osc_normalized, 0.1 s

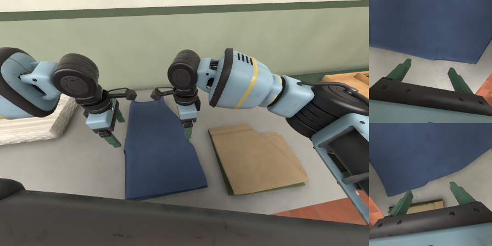R 474 28 116, -1 -1 -100, 97 26 -1, 93. L 418 254 124, 0 1 -100, -96 -26 -1, 93. Base. Head 5 52. Camera 198 6 478, 61 5 -79, 9 -100 0

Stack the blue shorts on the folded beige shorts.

[-0.003, 0.024, -0.074, 0.007, 0.001, 0.000, -0.70, 0.007, -0.018, -0.078, 0.000, 0.000, 0.000, -0.70, 0.000, 0.000, 0.000, 0.000, 0.000]
